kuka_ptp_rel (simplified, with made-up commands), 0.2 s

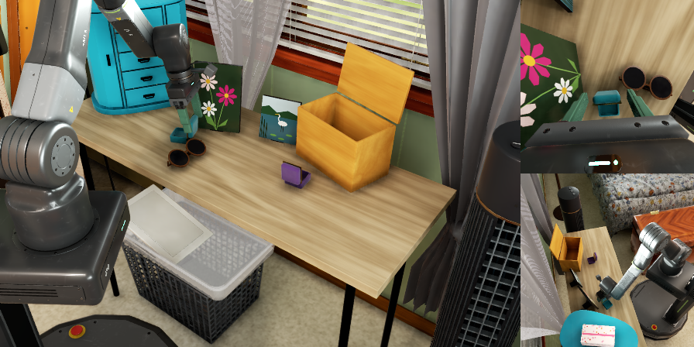R joints -77 48 93 -14 39 100, 267 454 64, 15 -3 -99, -21 -98 0, 72. Torso joints 445. Camera 497 -794 813, -3 80 -59, 100 4 0

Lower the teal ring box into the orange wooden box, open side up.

GRIP(46.0)
